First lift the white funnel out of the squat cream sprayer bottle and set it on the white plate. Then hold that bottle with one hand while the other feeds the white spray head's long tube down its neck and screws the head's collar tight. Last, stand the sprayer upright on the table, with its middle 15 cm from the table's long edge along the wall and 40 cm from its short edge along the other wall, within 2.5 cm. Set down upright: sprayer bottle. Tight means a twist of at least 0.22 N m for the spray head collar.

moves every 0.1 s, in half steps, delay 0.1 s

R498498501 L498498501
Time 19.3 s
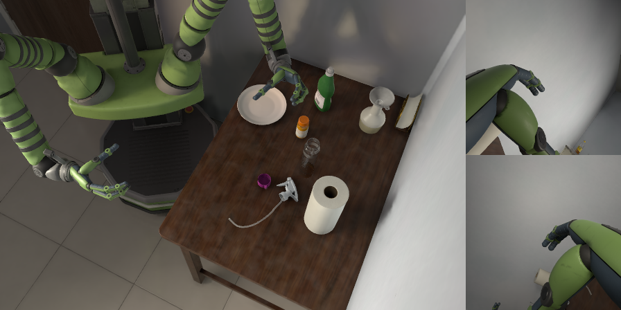C561 R410789401594485531531500405118t515472641i523610644m506610644e325728461 L526782454452493413419543541118t515527641i523390644m506390644e497717536

R498494501 L498494501
R498486501e500488500 L498486501e500488500
R498472504e500474500 L499472503e502474499
R498458504e501458497 L498456504e502458499
R498446504e500448500 L498444504e498448501
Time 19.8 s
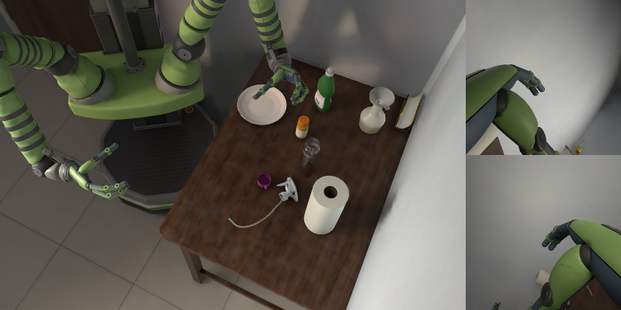C561 R410787401594485531531500405118t515472641i523610644m506610644e325724462 L526779454452493413419542541118t515527641i523390644m506390644e497714536

R498434501e497442507 L497432502e489440502
R498434501e499442506 L498434501e492442503
R498436501e498442504 L498436501e494442502
R498442501e500444500 L498442501e500444500
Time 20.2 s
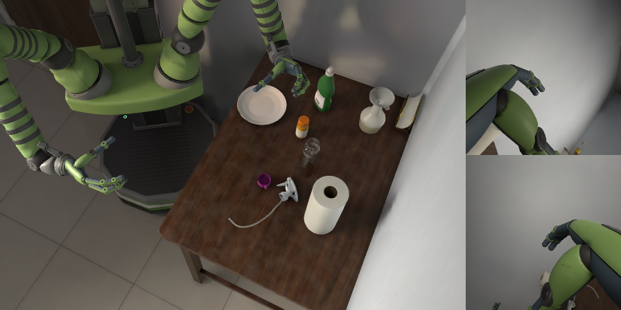C561 R410776401594485531531500405118t515472641i523610644m506610644e324714463 L526769454452493413419543541118t515527641i523390644m506390644e496704536

R498442501e500446500 L498442501e502444499
R498444501e502446499 L499444503e502446499
R497444502e500446500 L499444503e502446499
R498446504e502446499 L499446503e502446499
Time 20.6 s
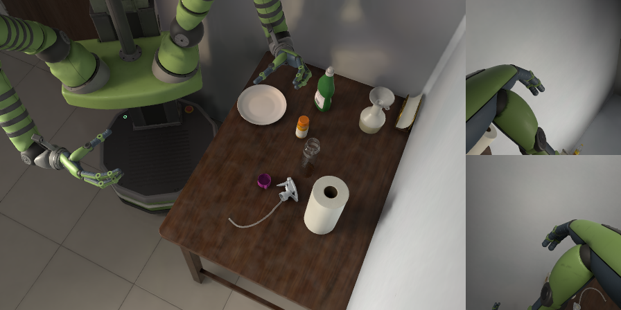C561 R410767401594485531531500405118t515472641i523610644m506610644e324705463 L526759454452493413419543541118t515527641i523390644m506390644e495694536

R498446504e501446497 L497446502e502446499
R499446503e501446497 L497444502e502446499
R498442501e499446498 L497442502e500446500
R498444501e500446500 L498442501e500446500
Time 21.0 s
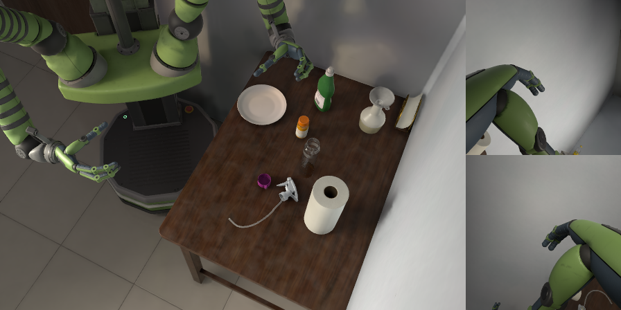C561 R410758401594485531531500405118t515472641i523610644m506610644e324696462 L526750454452493413419542541118t515527641i523390644m506390644e496685536

R498446501e502448499 L499446503e503448501
R498452501e502450496 L499452503e506450498
R499460503e503454491 L499460503e517456496
R498474504e503468491 L497474502e514468495
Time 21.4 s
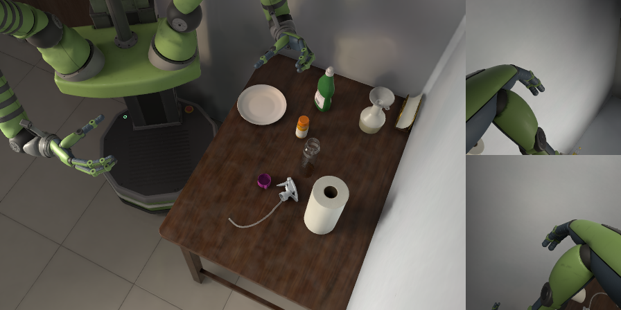C561 R410749401594485531531500405118t515472641i523610644m506610644e325687462 L526742454452493413419543541118t515527641i523390644m506390644e496677536

R498486504 L497486502
hold
hold
hold
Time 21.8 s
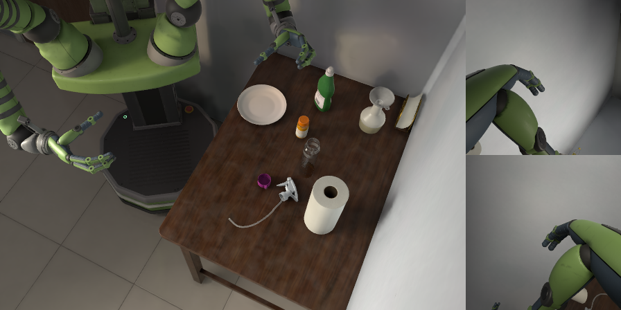C561 R410747401594485531531500405118t515472641i523610644m506610644e325685461 L526740454452493413419542541118t515527641i523390644m506390644e498675536

hold
R498498501
L499498503t500498501i500503500m500503500
L507502503501498502500t500493502i500508500m500508500
L514506503505496504500t500489502i500512500m500512500
L529516504510490508500t500490502i500512500m500512500
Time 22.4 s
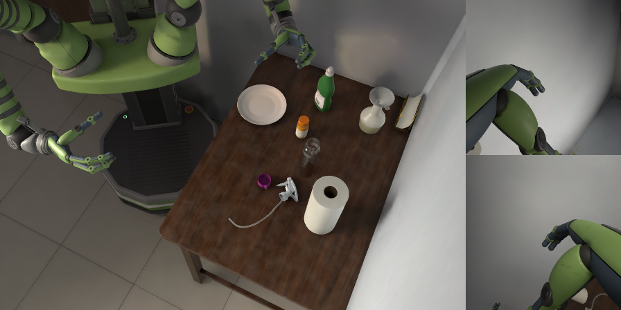C561 R410747401594485531531500405118t515472641i523610644m506610644e325685461 L527740454452493412419542541113t515523643i523395644m506395644e498675535

L542526505513486513500t500492503i500512500m500512500
L561538504519480516500t500490500i500512500m500512500
L575546504524476520500t500492499i500512500m500512500
L587552503529472524500i500512500m500512500
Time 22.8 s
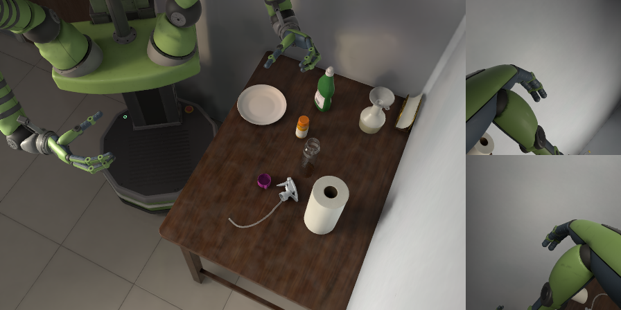C561 R410747401594485531531500405118t515472641i523610644m506610644e325685461 L535745454460497408413533537084t515510645i523411644m506411644e499675535

L591554505530470526500t500495500i500512500m500512500
L594556506530470526500t500493499i500512500m500512500
L595556505530470526500t500491499i500511500m500511500
L596556502531470525500t500493501i500505500m500505500
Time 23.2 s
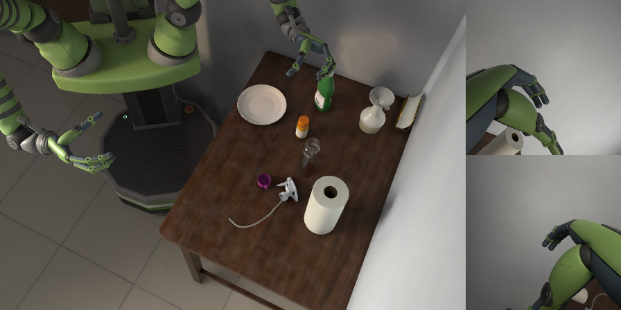C561 R410747401594485531531500405118t515472641i523610644m506610644e325685461 L552755454475508404404514526063t515504644i523426644m506426644e500676535

L594554503531470525500t500490501i500503500m500504500
L593554502531468525500t500488502
L594554503530468526500t500488501
L594554503530468526500t500497501i500504500m500502500
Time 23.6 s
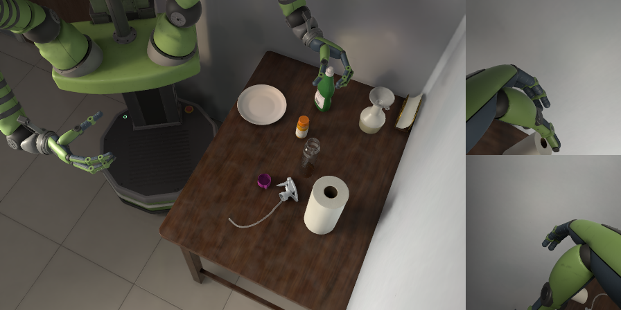C561 R410747401594485531531500405118t515472641i523610644m506610644e325685461 L569766454490523403401496510046t515493646i523431644m506431644e503677534

L593554509530470526500t500487501i499510497m500505498
L587554518533470526500t500499500i500501500m500500499
L584554530533470526500t500489501i500503499m500502499
L577554544531468525500t500503499i501494501m500497501
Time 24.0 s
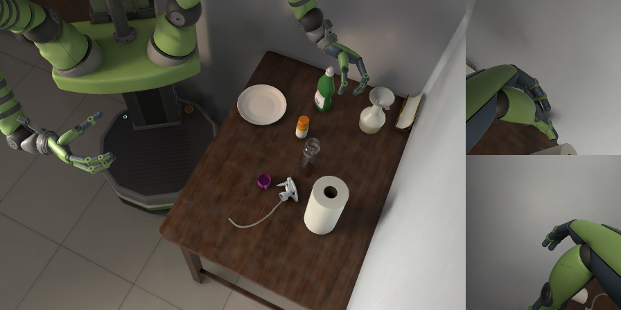C561 R410747401594485531531500405118t515472641i523610644m506610644e325685461 L585777456501539408402480491034t515484647i523436643m506434642e506679532

L573554557531468525500
L569554565531470525500i500496501
L567554570530470526500e527520501
L567554573530470526500
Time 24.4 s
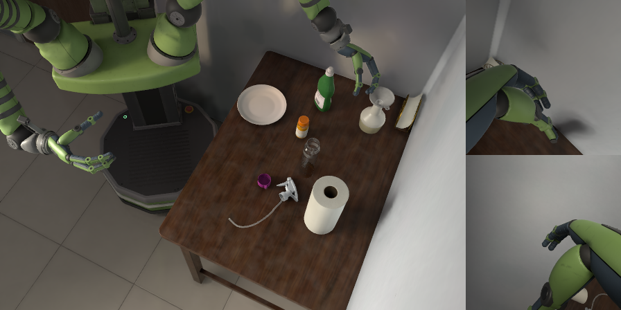C561 R410747401594485531531500405118t515472641i523610644m506610644e325685461 L598787465509555417410469470038t515485646i523432644m506432643e510682531

L568554575530470526500
L567552573531470525500
L568552575531470525500
L568552575531470525500e556548503
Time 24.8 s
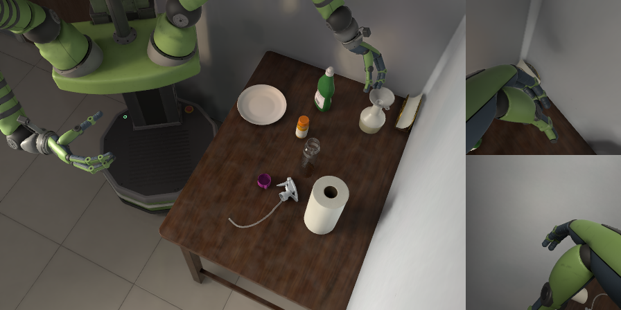C561 R410747401594485531531500405118t515472641i523610644m506610644e325685462 L610798478513570430422464449038t515485646i523432644m506432643e518688534

L567554573530470526500
L566554568530470526500
L562554566529472524500
L555546559526474521500
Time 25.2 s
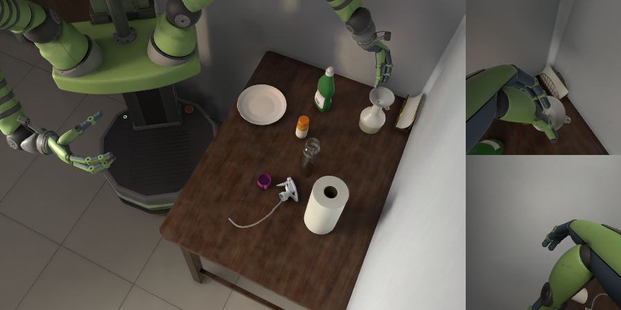C561 R410747401594485531531500405118t515472641i523610644m506610644e325685461 L622808490512583446438463430038t515485646i523432644m506432643e528698533

L547538550521480517500
L533526538516484513500
L523518526510490508500
L510508515505494504500
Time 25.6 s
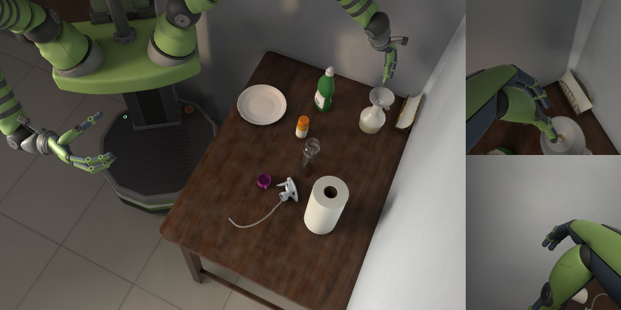C561 R410747401594485531531500405118t515472641i523610644m506610644e325685461 L630815499509590457451467420038t515485646i523432644m506432643e535707532

hold
hold
L498498501
hold
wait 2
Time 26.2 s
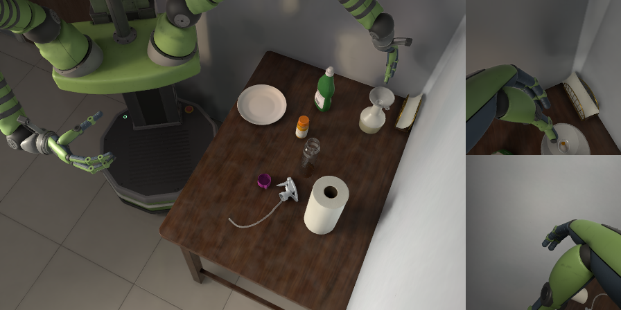C561 R410747401594485531531500405118t515472641i523610644m506610644e325685461 L631816500508591459452467418038t515485646i523432644m506432643e536708531

hold
L497494502
hold
hold
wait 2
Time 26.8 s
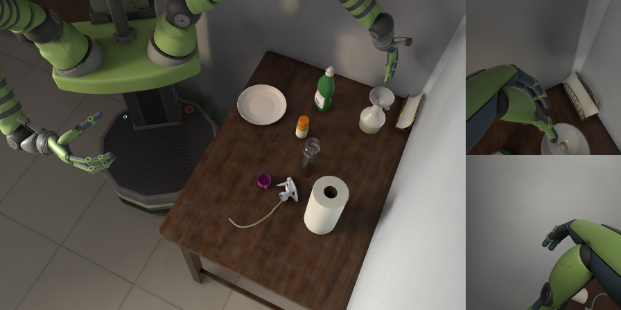C561 R410747401594485531531500405118t515472641i523610644m506610644e325685461 L631816500508591459452467418038t515485646i523432644m506432643e536707532

L498500501t500497500i500505500m500504500
L497506499
L497514495t500499500i500501500m500499500
L496522491t500491501i500504499m500502500
L497530488t499499500i500501500
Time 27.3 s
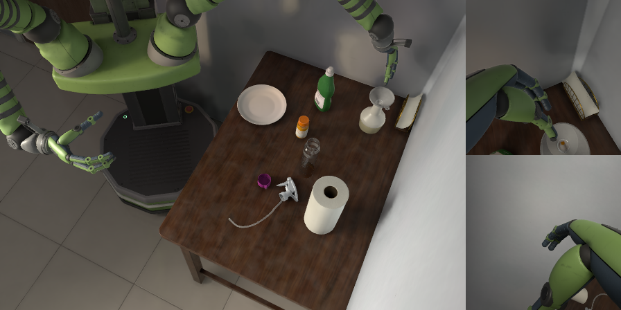C561 R410747401594485531531500405118t515472641i523610644m506610644e325685461 L630818499508591459452467418032t515481647i523436644m506434643e536708531

L497538485t500494500i500504499m500502499
L496542483t500504499i500499500m500501500
L496542481
L496538483500500500500i500498501
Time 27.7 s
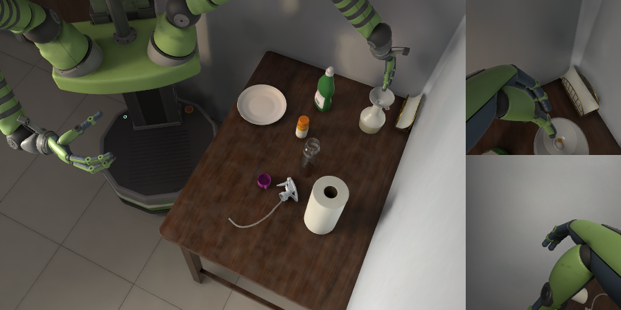C561 R410747401594485531531500405118t515472641i523610644m506610644e325685461 L630825496508591459452467418028t515480647i523437643m506436643e539712529

L498532487
L497524492
L498514494
hold
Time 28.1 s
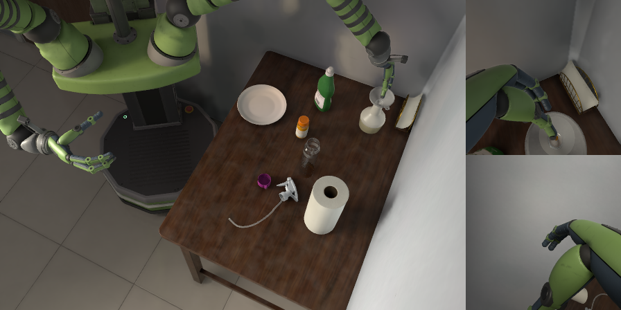C561 R410747401594485531531500405118t515472641i523610644m506610644e325685462 L630830494508591459452467418029t515481647i523436644m506436643e540715527

hold
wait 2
Lt500495500i500505500m500504500
hold
Lt500495500i500506500m500504500
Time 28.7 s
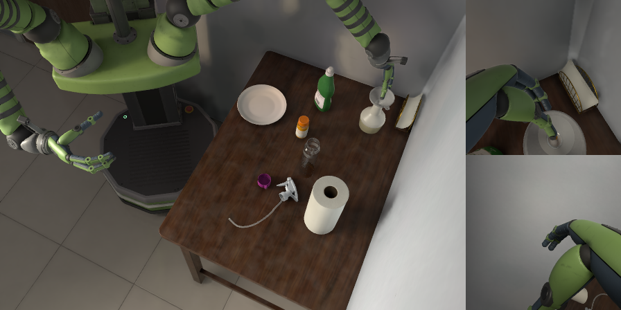C561 R410747401594485531531500405118t515472641i523610644m506610644e325685462 L630831494508591459452467418025t515479647i523439644m506438643e541716527

Lt500495500i500506500m500504501
Lt499495500i500506500m500504501
Lt499495500i500506500m500505500
Lt500496500i500506500m500506500
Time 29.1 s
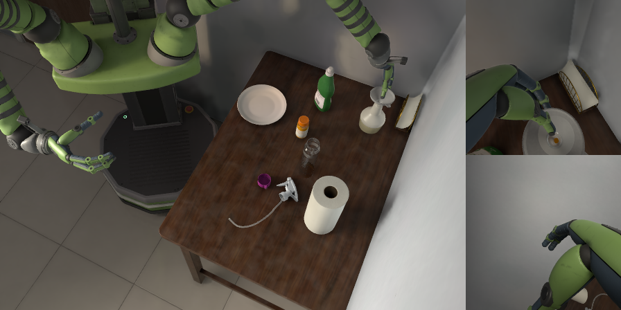C561 R410747401594485531531500405118t515472641i523610644m506610644e325685461 L630831494508591459452467418013t515473647i523446644m506443644e541716527

Lt500501500i500506500m500506500
Li500503500m500505500
Li500500499m500506499
Lm500506499
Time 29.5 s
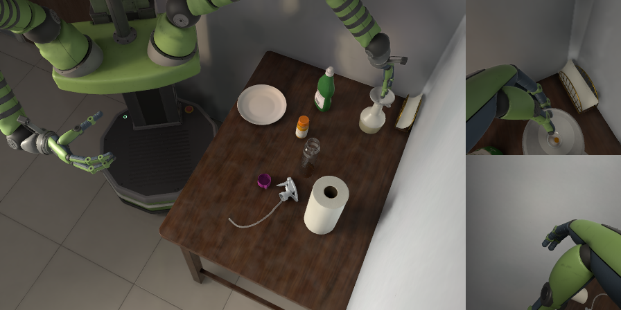C561 R410747401594485531531500405118t515472641i523610644m506610644e325685461 L630831494508591459452467418008t515474647i523451644m506450644e541716527

Lt500496500i499504498m500501499
Lt501493500i499507498m500499499
Lt500494500i499505499
hold
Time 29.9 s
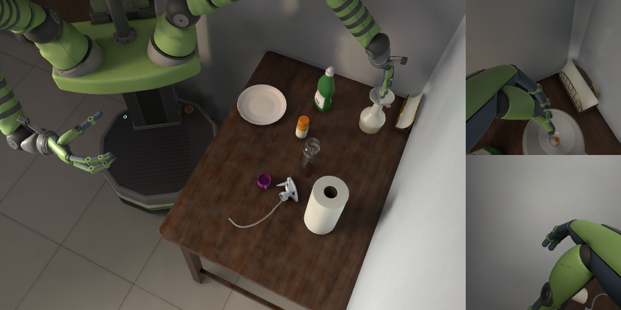C561 R410747401594485531531500405118t515472641i523610644m506610644e325685461 L630831494508591459452467418005t515473646i523453643m506453643e541716527

Lt500494500i499503499
hold
Lt501494500i499504499m500501500
hold
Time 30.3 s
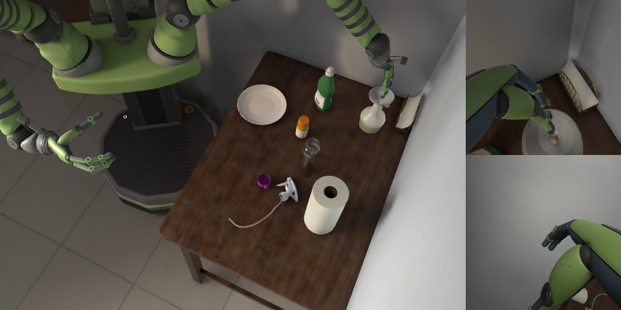C561 R410747401594485531531500405118t515472641i523610644m506610644e325685461 L630831494508591459452467418004t514472646i523453644m506452643e541716527

Lt501494500i499505498
Lt501493500m500501500
hold
Lt501492500i499505498
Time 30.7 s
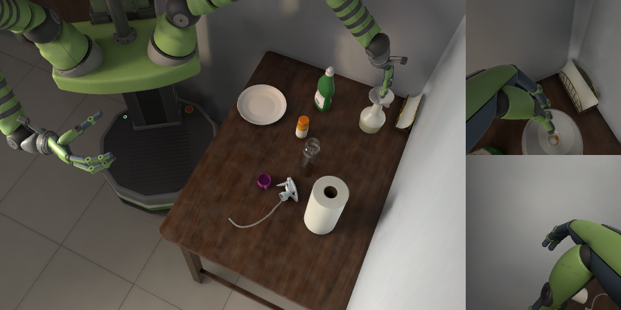C561 R410747401594485531531500405118t515472641i523610644m506610644e325685461 L630831494508591459452467418003t515472646i523454644m506453643e541716527

Lt501491500
Li499506498m500502499
hold
L498494501t501491499
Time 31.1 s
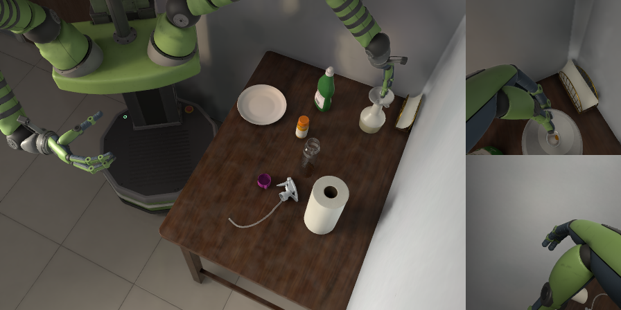C561 R410747401594485531531500405118t515472641i523610644m506610644e325685461 L630831494508591459452467418003t515471647i523454644m506453643e541716527

L498490501i498506497
L498478501t501490500
L498464501
L497450499
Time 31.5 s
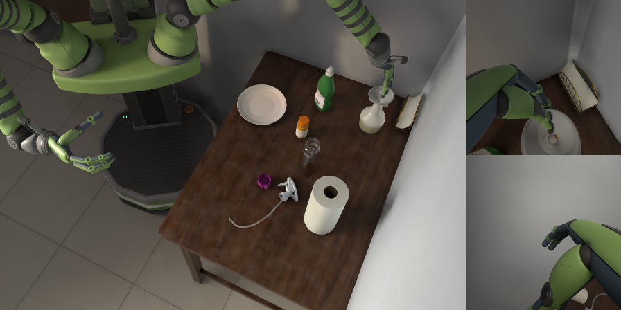C561 R410747401594485531531500405118t515472641i523610644m506610644e325685461 L630829494508591459452467418002t514470646i523454644m506453643e540714527

L497436499
L498432501
L498436501
L498448501
